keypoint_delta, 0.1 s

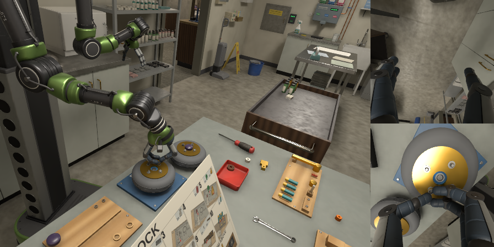R -29 569 680, 0 100 0, -99 0 -13, 0, tips 0 -9 129, 12 9 131, -12 3 128. L -275 454 1492, 7 99 12, -92 1 40, 126, tips 0 75 145, 12 -74 147, -12 -74 147. Base. Camera 648, 6 50 86, 99 -12 0

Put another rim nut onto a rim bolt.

R498498498500500513499500486t500495500i500504500m500505500 L500500500 B500500500
